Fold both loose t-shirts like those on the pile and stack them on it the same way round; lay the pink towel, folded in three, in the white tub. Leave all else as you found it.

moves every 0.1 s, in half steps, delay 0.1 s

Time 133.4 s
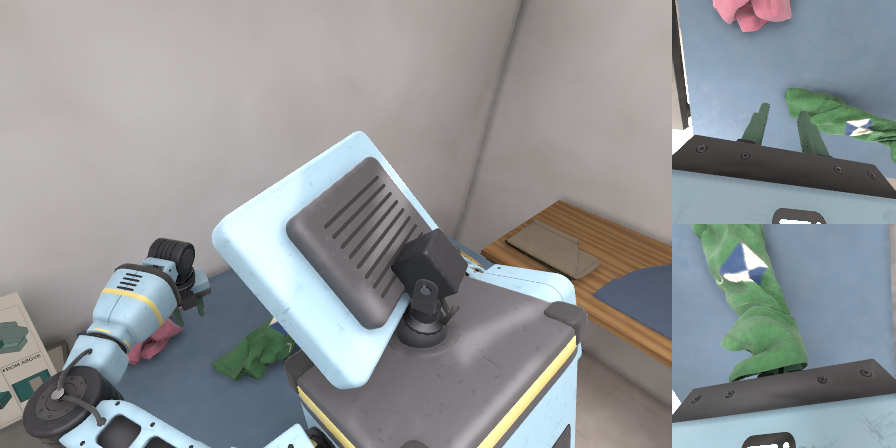C535 R481687437464593506446475580002e575655435 L411671392495600507579500561040e408625312

hold
hold
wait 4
L507510505503516501500
L512520510504530503500
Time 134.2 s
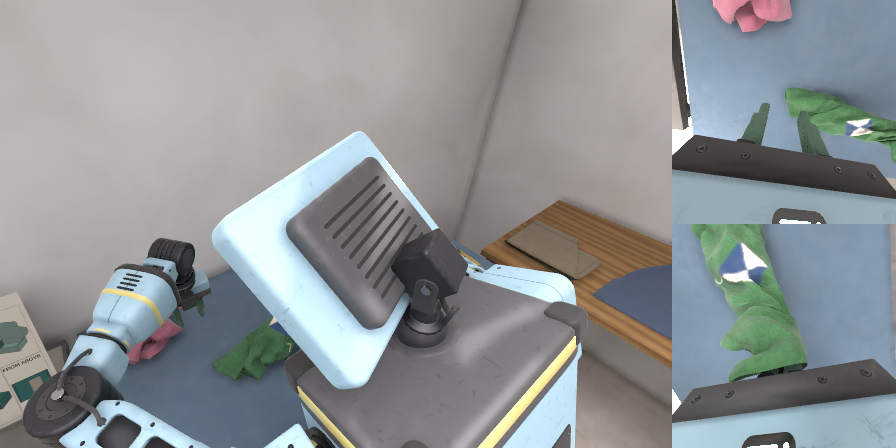C535 R481687437464593506446475581002e575655435 L411671392495600507580500560040e408625312

L514524511502534504500
L514522511501534502500
L515524512503534501500
L515524512503534501500
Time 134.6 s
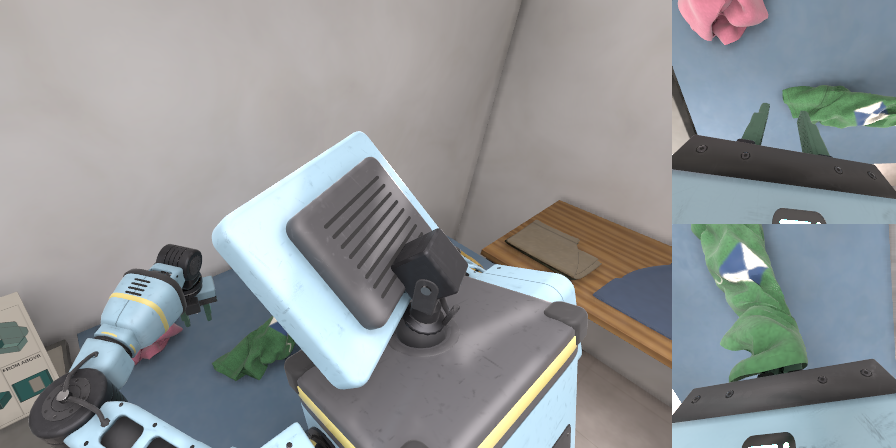C535 R481687437464593506446475580002e575655435 L414676395496599510593500538040e408628312

L514524511504536503500
L514524511504536503500
L514524511503534501500e502506504
L515524512503534501500
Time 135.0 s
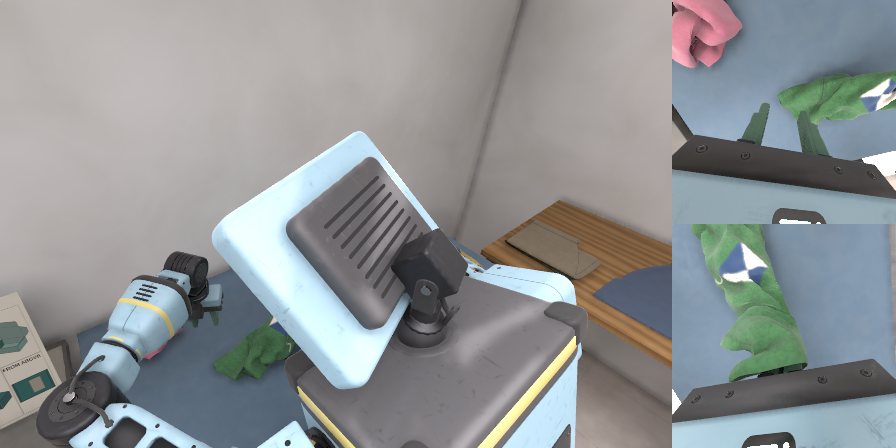C535 R480687437464593506446474580002e575655435 L417681397497599513599501512040e409631313

L514524511502534504500
L514524511502534504500
L514524511503534501500
L514524511503534501500
